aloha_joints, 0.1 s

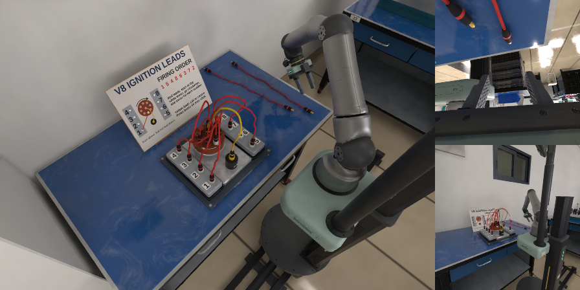R joints 32 49 -2 86 -17 90 -17, 371 -301 920, -73 12 -67, -18 -98 1, 56. Torso joints 527. Base. Camera 19 626 1768, 40 -40 -82, -70 -72 0
[0.567, 0.857, -0.031, 1.496, -0.290, 1.574, -0.292, 0.51, 0.527, 0.000, 0.000, 0.000]

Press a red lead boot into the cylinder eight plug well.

[0.533, 0.906, -0.036, 1.540, -0.376, 1.537, -0.328, 0.51, 0.527, 0.000, 0.000, 0.000]
